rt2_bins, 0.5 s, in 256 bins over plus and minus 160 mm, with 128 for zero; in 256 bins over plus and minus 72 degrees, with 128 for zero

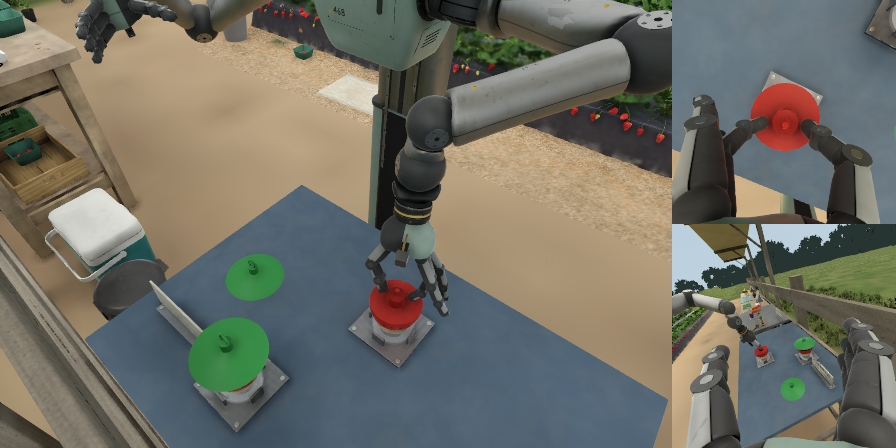R 560 -173 462, 29 95 -7, 94 -30 -14, 126, tips 0 -75 145, 23 74 147, 0 74 147, -23 74 147. L 480 400 127, 28 14 -95, 38 -92 -2, 37, tips 0 29 144, 23 -85 143, 0 -26 146, -23 -78 145. Camera 871 627 748, -50 -49 -72, -68 73 -2

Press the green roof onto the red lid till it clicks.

0 128 128 128 128 128 128 0 128 128 128 128 128 128 128 128 128 128 128 128 148 70 143 128 128 122 170 128 129 128 128 121 122 128 127 128 128 113 119
